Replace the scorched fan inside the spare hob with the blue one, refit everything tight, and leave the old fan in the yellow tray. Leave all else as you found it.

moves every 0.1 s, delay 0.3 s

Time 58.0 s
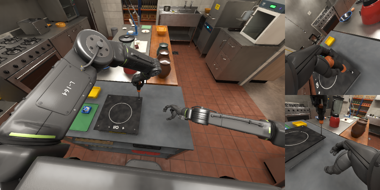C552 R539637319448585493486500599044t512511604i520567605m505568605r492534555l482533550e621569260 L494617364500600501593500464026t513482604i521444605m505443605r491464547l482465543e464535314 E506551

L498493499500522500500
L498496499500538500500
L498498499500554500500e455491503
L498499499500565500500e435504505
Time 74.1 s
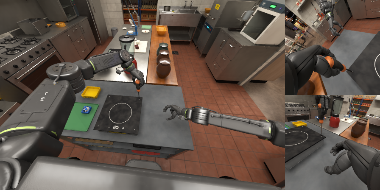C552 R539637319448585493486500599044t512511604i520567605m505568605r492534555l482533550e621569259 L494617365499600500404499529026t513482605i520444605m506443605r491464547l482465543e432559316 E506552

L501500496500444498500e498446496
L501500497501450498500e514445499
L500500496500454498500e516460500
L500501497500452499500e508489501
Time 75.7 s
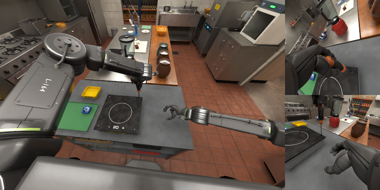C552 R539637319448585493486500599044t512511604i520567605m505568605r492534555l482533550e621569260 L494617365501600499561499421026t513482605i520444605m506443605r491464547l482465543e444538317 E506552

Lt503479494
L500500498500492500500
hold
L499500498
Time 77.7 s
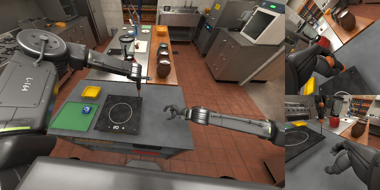C552 R539637319448585493486500599044t512511604i520567605m505568605r492534555l482533550e621569260 L494615364499600498489498401026t514482605i520443605m506443605r491464547l482465543e432535314 E506551

L500497504502553497500e480541497
L499498503501556498500e488557500
L497499502500562498500
L497499500500569498500
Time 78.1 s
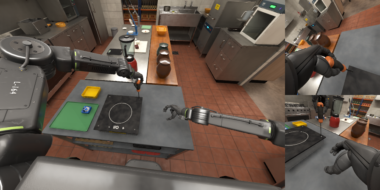C552 R539637319448585493486500599044t512511604i520567605m505568605r492534555l482533550e621569260 L494615364498600499426498433026t514482605i520443605m506443605r491464547l482465543e421538312 E506552

L500498499499572497500e547533513
L501498497499566496500
L502498497499554497500
L501499497500536498500e545503509
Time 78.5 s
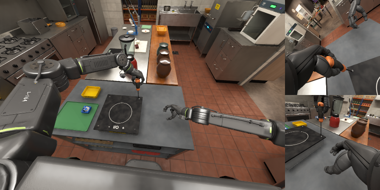C552 R539637319448585493486500599044t512511604i520567605m505568605r492534555l482533550e622569259 L493615366497600500400497494026t514482605i520443605m506443605r491464547l482465543e421554313 E506552

hold
L499498498501509500500
hold
hold
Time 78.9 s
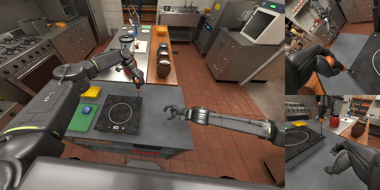C552 R539637318448585493486500599044t512511604i520567605m505568605r492534555l482533550e621569259 L493615365500600499412501548026t514482605i520443605m506443605r491464547l482465543e436560316 E506551

hold
hold
L500500498500499501500
L499502497
L499505497
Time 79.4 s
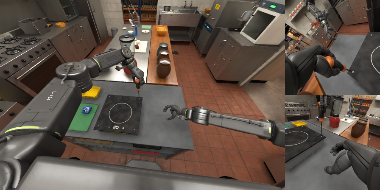C552 R539637318448585493486500599044t512511604i520567605m505568605r492534555l482533550e621569259 L494615366500600500415500552026t514482605i520443605m506443605r491464547l482465543e439559317 E506552

L499506498500496500500
L499505498500490500500
L500502497501479500500
L499501496501468500500
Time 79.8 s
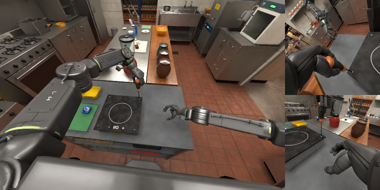C552 R539637318448585493486500599044t512511604i520567605m505568605r492534555l482533550e621569259 L493616365499600500414500551026t514482605i520443605m506443605r491464547l482465543e439559317 E506551

L500500496501456500500t500479494e456488490
L499500496500447499500e455481488
L500501496500441499500e464471490
L500501496500439499500e476460491
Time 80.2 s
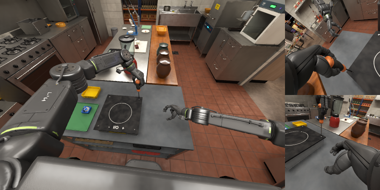C552 R539637319448585493486500599044t512511604i520567605m505568605r492534555l482533550e621569260 L494617365499600500406499535026t514482605i520443605m506443605r491464547l482465543e432560316 E506551

L501500496500442498500e495450496
L500501497500447498500e508449498
L500501496500449498500e509470500
L499501497500446498500e508492502
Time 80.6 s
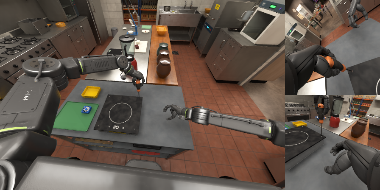C552 R539637319448585493486500599044t512511604i520567605m505568605r492534555l482533550e621569260 L494617365497600500403497474026t512482604i520444605m506443605r491464547l482465543e420551313 E506552

L499501499501442499500t503479494
L499500501503438499500
L499500502503437500500
L500500501502437500500e538504511
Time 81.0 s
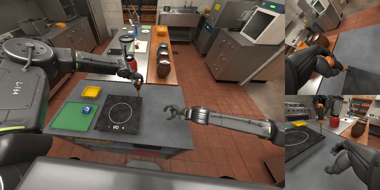C552 R539637319448585493486500599044t512511604i520567605m505568605r492534555l482533550e621569260 L494617364498600498434497425026t512482604i520444605m506443605r491464547l482465543e421539312 E506552

L500500500502437500500e548499511
L500501499501437501500e559491509
L499501498501437501500e563489506
L499501498501437502500e567490502
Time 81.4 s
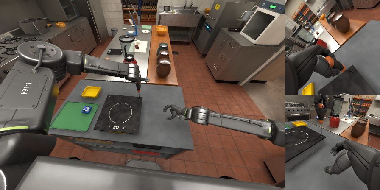C552 R539637319448585493486500599044t512511604i520567605m505568605r492534555l482533550e621569260 L494617364500600498496498400026t513482604i520444605m506443605r491464547l482465543e428542315 E506552

L499501498500440502500e567490497
L499501499500445501500e567490493
L499500499500457501500e554492491
L500500500501473501500
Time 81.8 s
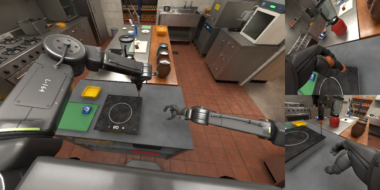C552 R539637319448585493486500599044t512511604i520567605m505568605r492534555l482533550e621569260 L494617365501600499560499420026t513482604i520444605m506443605r491464547l482465543e446538317 E506551

hold
hold
L498500499500498500500
hold
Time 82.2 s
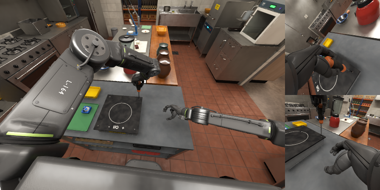C552 R539637319448585493486500599044t512511604i520567605m505568605r492534555l482533550e620569260 L494617365501600500592499460026t513482604i520444605m506443605r491464547l482465543e462535315 E506552

hold
L499497498500501500500
L499493498500505500500
L498493499500514500500
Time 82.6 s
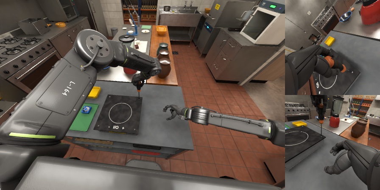C552 R539637319448585493486500599044t512511604i520567605m505568605r492534555l482533550e621569260 L494617365500600500593500464026t513482604i520444605m506443605r491464547l482465543e465535314 E506552

L498494499500526500500
L497497499500543500500e468486501
L498498499500558500500e447496504
L499499499500567499500e430508505
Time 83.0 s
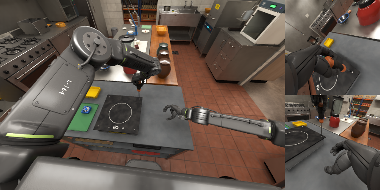C552 R539637319448585493486500599044t512511604i520567605m505568605r492534555l482533550e621569260 L494616364500600500590500456026t513482604i520443605m506443605r491464547l482465543e463533314 E506551

L499499499500572499500e422518502
L499498499500574499500e423523497
L499498499501574499500
L498498499501573499500e444518490
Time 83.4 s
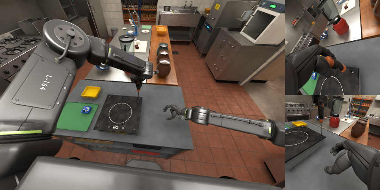C552 R538637319448585493486500599044t512511604i520567605m505568605r492534555l482533550e621569260 L494615365500600499548499412026t513482604i520443605m506443605r491464547l482465543e449531315 E506552

L498498499501572499500
L498498499501566498500
L499497502502559498500e481518496
L499497503502554497500
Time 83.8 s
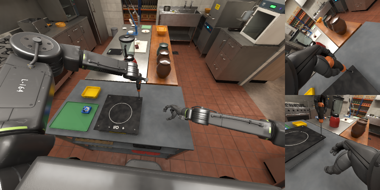C552 R539637319448585493486500599044t512511604i520567605m505568605r492534555l482533550e621569260 L494616364499600497469497405026t513482604i520443605m506443605r491464547l482465543e428536314 E506551

L499498503501556498500
L498498501500560498500
L499498500500565498500
L500498499500570497500
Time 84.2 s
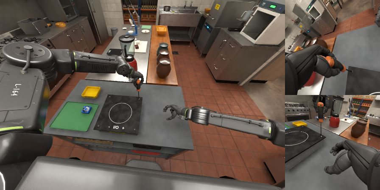C552 R539637319448585493486500599044t512511604i520567605m505568605r492534555l482533550e621569260 L494615365497600499417497444026t513482604i520443605m506443605r491464547l482465543e420541312 E506552

L501499498500565497500e553523514
L501499497499555497500
L501498497500538498500
L500498497500521499500
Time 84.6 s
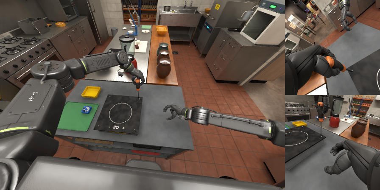C552 R539637319448585493486500599044t512511604i520567605m505568605r492534555l482533550e621569260 L493615366497600500401497512026t513482604i520443605m506443605r491464547l482465543e424556314 E506552

hold
hold
hold
hold
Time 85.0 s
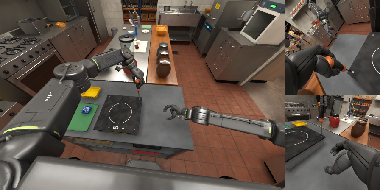C552 R539637318448585493486500599044t512511604i520567605m505568605r492534555l482533550e621569259 L493615365500600500414500550026t513482604i520443605m506443605r491464547l482465543e437559316 E506551

L499500499
L499501499500501500500
L499503498
L499503498
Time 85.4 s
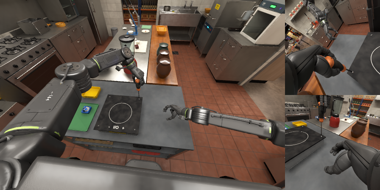C552 R539637318448585493486500599044t512511604i520567605m505568605r492534555l482533550e621569260 L494615365500600500414500551026t513482604i520443605m506443605r491464547l482465543e438559317 E506552

hold
hold
hold
hold
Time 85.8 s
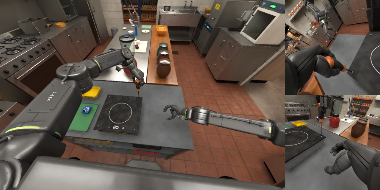C552 R539637318448585493486500599044t512511604i520567605m505568605r492534555l482533550e621569260 L493616365500600500415500552026t513482604i520443605m506443605r491464547l482465543e439560317 E506552

L499500498
L499501498
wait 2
L499500498500496500500
L499500498500490500500e490496499
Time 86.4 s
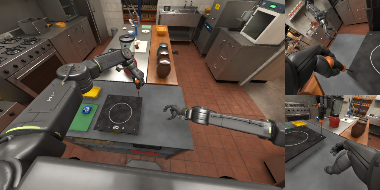C552 R539637319448585493486500599044t512511604i520567605m505568605r492534555l482533550e621569260 L493616365500600500415500552026t513482604i520443605m506443605r491464547l482465543e439560317 E506551

L498500498500479500500
L497500498500467500500
L497500497500455500500
L497499497500447500500e455481488
L498499496501441500500
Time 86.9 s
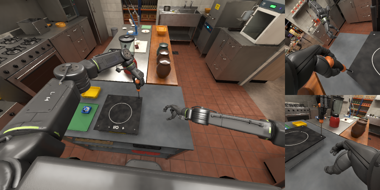C552 R539637319448585493486500599044t512511604i520567605m505568605r492534555l482533550e621569260 L493617365499600500410500544026t513482604i520443605m506443605r491464547l482465543e435559316 E506552

L499499496501440499500
L500499495501444498500e494448495
L500499495501449498500e509446498
L500500494500452498500e513461500
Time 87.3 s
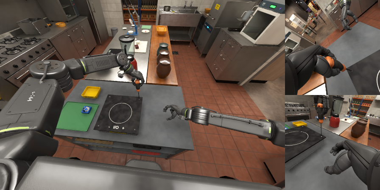C552 R539637319448585493486500599044t512511604i520567605m505568605r492534555l482533550e621569260 L493617365497600500400497491026t513482604i520444605m506443605r491464547l482465543e422554313 E506552

L500500494499450498500e508486501
L501499496500446498500
L501499499501441499500
L501499500502438499500e526509510
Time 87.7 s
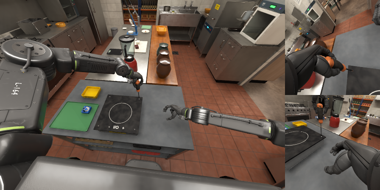C552 R539637319448585493486500599044t512511604i520567605m505568605r492534555l482533550e621569260 L493617364498600500422498437026t513482604i520444605m506443605r491464547l482465543e421538312 E506552

L502499500502437500500
L503499499502437500500e546503512
L503499498501437501500e554498510
L502499498500437501500e560493507
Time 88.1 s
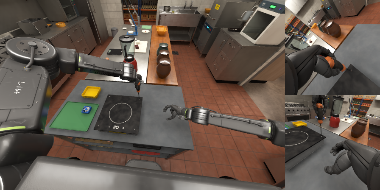C552 R539637319448585493486500599044t512511604i520567605m505568605r492534555l482533550e621569260 L493617363500600498473498404026t513482604i520444605m506443605r491464547l482465543e425539313 E506551

L502500498500437501500e566491503
L501500498500438501500t503479494e569491499
L501500498500443501500e568492495
L502499499500451501500e560494491
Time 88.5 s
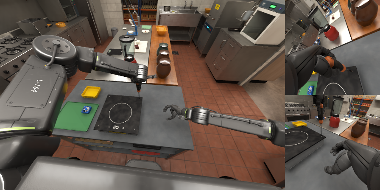C552 R539637319448585493486500599044t512511604i520567605m505568605r492534555l482533550e621569260 L494617364501600499540499408026t513482604i520444605m506443605r491464547l482465543e439539316 E506552

L502499499500467500500
hold
hold
hold
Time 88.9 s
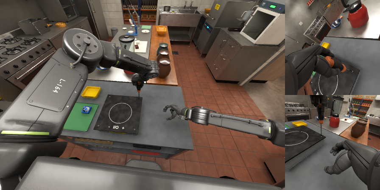C552 R539637319448585493486500599044t512511604i520567605m505568605r492534555l482533550e621569260 L494617364500600500586500450026t514482605i520444605m506443605r491464547l482465543e459535315 E506551

hold
hold
hold
hold
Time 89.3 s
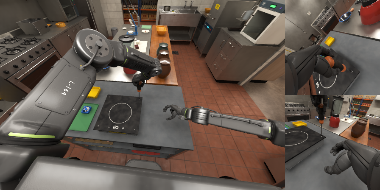C552 R538637319448585493486500599044t512511604i520567605m505568605r492534555l482533550e621569260 L495617364500600500593500464026t514482605i520444605m506443605r491464547l482465543e464535314 E506551

hold
L499500498
hold
hold
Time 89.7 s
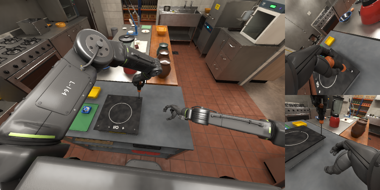C552 R539637319448585493486500599044t512511604i520567605m505568605r492534555l482533550e621569260 L495617364500600500593500464026t514482605i520444605m506443605r491464547l482465543e464535314 E506551

hold
L499499499500501500500t501479494
L499497499500503500500
L499495499500505500500
L499493499500507500500
L498493499500515499500
L498495500500526499500
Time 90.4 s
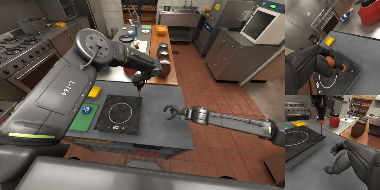C552 R539637319448585493486500599044t512511604i520567605m505568605r492534555l482533550e621569260 L495616363500600500593500462026t514482605i520444605m506443605r491464547l482465543e464535314 E506552

L497497500499543500500e467489502
L497499499499557500500e445500505
L498499499500567500500e432507504
L498499499500571499500e424520502
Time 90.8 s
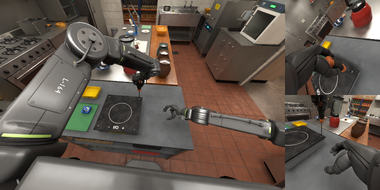C552 R539637319448585493486500599044t512511604i520567605m505568605r492534555l482533550e621569260 L495615364501600500583500445026t514482605i520443605m506443605r491464547l482465543e461531314 E506551

L498498500501573499500
L498498500501573499500
L498498500501572499500e445516490
L498499499500569499500
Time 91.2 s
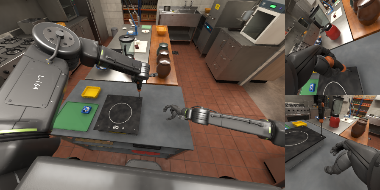C552 R539637319448585493486500599044t512511604i520567605m505568605r492534555l482533550e621569260 L495615364500600498526498404026t514482605i520443605m506443605r491464547l482465543e443532315 E506552

L497499500501564498500t500479494
L498498502502558497500e479521496
L499497503502554497500e481543498
L499497503501556498500
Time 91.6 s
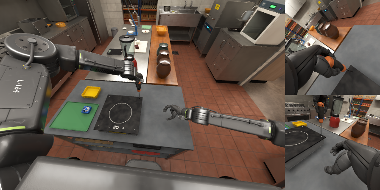C552 R539637319448585493486500599044t512511604i520567605m505568605r492534555l482533550e621569260 L494615364498600497450496413026t514482605i520443605m506443605r491464547l482465543e425537313 E506551

L497498502500562498500
L497499500500569498500
L499499499500572497500
L500499498500565496500e555520515
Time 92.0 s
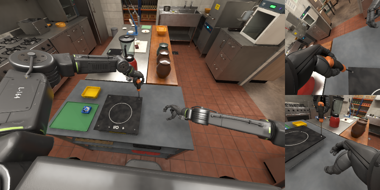C552 R539637319448585493486500599044t512511604i520567605m505568605r492534555l482533550e621569260 L494615365497600499409497458026t513482604i520444605m506443605r491464547l482465543e419546312 E506552

L501499498499554497500
L501498498500536498500
hold
hold
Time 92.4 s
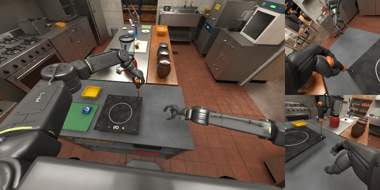C552 R539637318448585493486500599044t512511604i520567605m505568605r492534555l482533550e621569260 L493615365499600500405499530026t513482604i520444605m506443605r491464547l482465543e429559315 E506551

hold
hold
hold
L499500498
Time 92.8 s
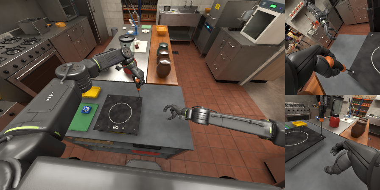C552 R539637318448585493486500599044t512511604i520567605m505568605r492534555l482533550e621569259 L494614365500600500414500552026t513482604i520444605m506443605r491464547l482465543e438559317 E506552

L499501497500500501500
L499502497e503498499
L498503497
Lt503479494
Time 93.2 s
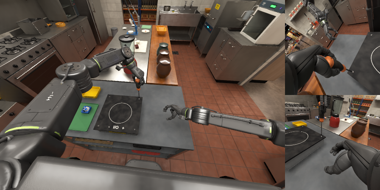C552 R539637318448585493486500599044t512511604i520567605m505568605r492534555l482533550e621569259 L494615365500600500415500552026t513482604i520444605m506443605r491464547l482465543e439559317 E506551

hold
hold
hold
L500500498
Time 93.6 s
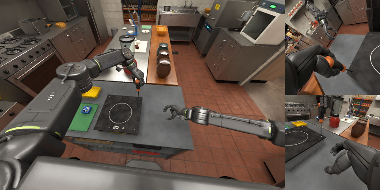C552 R539637319448585493486500599044t512511604i520567605m505568605r492534555l482533550e621569260 L493616365499600500415499552026t513482604i520443605m506443605r491464547l482465543e439560317 E506551

L500501498
hold
hold
hold
hold
